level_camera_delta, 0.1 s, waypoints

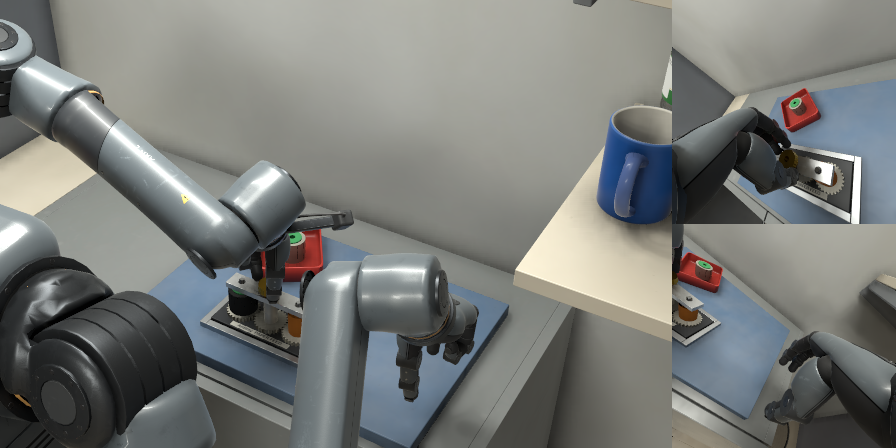R 111 768 786, 0 100 1, 51 -1 86, 60, tips 17 9 124, 27 85 125, 6 85 125, -13 40 67. L -77 781 953, 1 100 0, 24 -1 -97, 31, tips 17 -23 124, 26 -71 125, 6 -71 124, -13 -40 66. Camera 885, 1 59 81, 100 -1 0

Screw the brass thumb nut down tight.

R499500500499500501501t500500500i500500500m500500500r500501499 L499501499501491501500t500500500i500500500m500499500r500500500
